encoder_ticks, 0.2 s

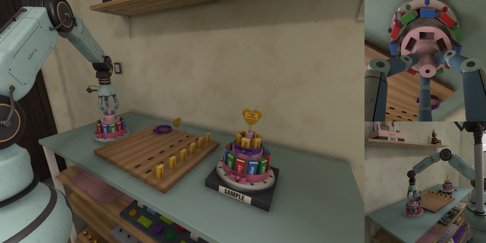R joints -30 39 80 -2 56 29, 506 303 1000, 1 2 -100, 100 4 1, 27, tips 0 -20 146, 21 12 146, -18 10 145. Torso joints 311. Base. Camera -73 -555 1286, 79 51 -34, 55 -84 0
1702,2489,2956,2025,2684,2376,27,0,-20,146,21,12,146,-18,10,145,311,0,0,2048

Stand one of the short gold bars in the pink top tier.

1701,2485,2954,2026,2690,2376,31,0,-23,146,21,11,146,-21,12,146,311,0,0,2048
